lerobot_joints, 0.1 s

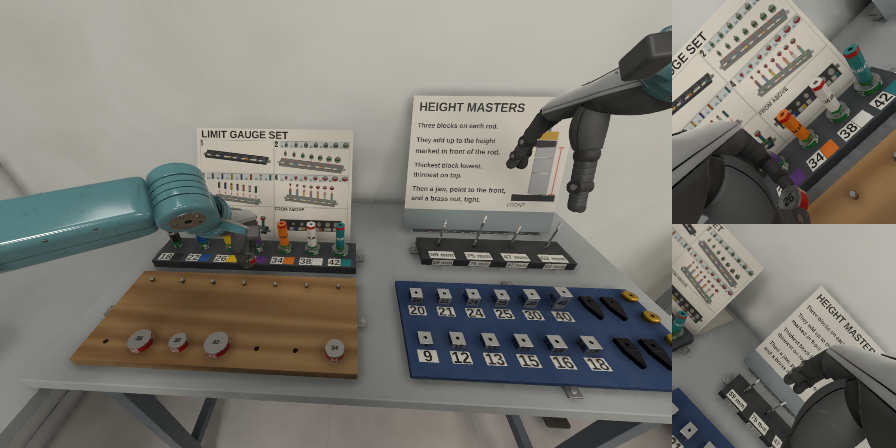R joints 96 55 -41 113 74 -111 46, 480 -291 303, 0 0 -100, 100 0 0, 96, tips 15 -12 123, 21 106 124, 4 106 125. L joints 100 41 -90 104 58 -71 64, 578 152 94, 0 0 -100, -99 10 0, 10, tips 15 -29 124, 16 -64 125, 6 -44 63. Torso joints 260. Base. Camera 174 -4 462, 81 -4 -59, -5 -100 0
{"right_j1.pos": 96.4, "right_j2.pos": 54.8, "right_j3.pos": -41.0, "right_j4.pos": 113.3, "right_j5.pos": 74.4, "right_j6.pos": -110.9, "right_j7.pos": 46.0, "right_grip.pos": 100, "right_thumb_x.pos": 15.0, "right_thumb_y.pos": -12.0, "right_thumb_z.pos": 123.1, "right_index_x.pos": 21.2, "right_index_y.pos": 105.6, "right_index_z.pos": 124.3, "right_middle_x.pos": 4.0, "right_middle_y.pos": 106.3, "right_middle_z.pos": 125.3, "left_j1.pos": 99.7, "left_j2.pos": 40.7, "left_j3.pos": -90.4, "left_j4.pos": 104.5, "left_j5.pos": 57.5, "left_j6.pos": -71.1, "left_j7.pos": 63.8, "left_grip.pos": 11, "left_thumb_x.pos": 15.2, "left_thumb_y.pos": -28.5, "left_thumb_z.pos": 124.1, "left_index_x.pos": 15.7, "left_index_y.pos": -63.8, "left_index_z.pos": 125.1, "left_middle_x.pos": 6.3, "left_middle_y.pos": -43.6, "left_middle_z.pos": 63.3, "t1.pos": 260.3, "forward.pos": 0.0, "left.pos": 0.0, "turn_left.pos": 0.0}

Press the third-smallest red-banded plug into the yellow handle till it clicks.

{"right_j1.pos": 96.3, "right_j2.pos": 54.9, "right_j3.pos": -41.0, "right_j4.pos": 113.4, "right_j5.pos": 74.4, "right_j6.pos": -110.8, "right_j7.pos": 46.0, "right_grip.pos": 100, "right_thumb_x.pos": 15.0, "right_thumb_y.pos": -12.0, "right_thumb_z.pos": 123.1, "right_index_x.pos": 21.2, "right_index_y.pos": 105.6, "right_index_z.pos": 124.3, "right_middle_x.pos": 4.0, "right_middle_y.pos": 106.3, "right_middle_z.pos": 125.3, "left_j1.pos": 101.5, "left_j2.pos": 40.2, "left_j3.pos": -90.4, "left_j4.pos": 93.6, "left_j5.pos": 62.5, "left_j6.pos": -66.7, "left_j7.pos": 53.7, "left_grip.pos": 0, "left_thumb_x.pos": 16.8, "left_thumb_y.pos": -41.5, "left_thumb_z.pos": 120.4, "left_index_x.pos": 17.2, "left_index_y.pos": -52.4, "left_index_z.pos": 121.8, "left_middle_x.pos": 6.3, "left_middle_y.pos": -44.6, "left_middle_z.pos": 62.8, "t1.pos": 260.9, "forward.pos": 0.1, "left.pos": 0.0, "turn_left.pos": 0.0}
